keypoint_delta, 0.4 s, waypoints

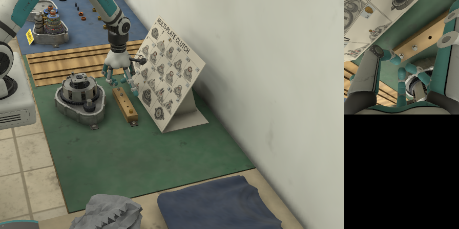R -154 997 1592, -1 100 0, -93 -1 -37, 17, tips 0 -16 133, 112 -36 130, 10 13 132, -10 14 133, -111 -36 130. Base. Camera 1859, 3 58 81, 100 -6 0

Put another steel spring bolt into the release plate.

R499535499506499505498500501t500500500i501499499m500500500r500500500l498499498 B500500500
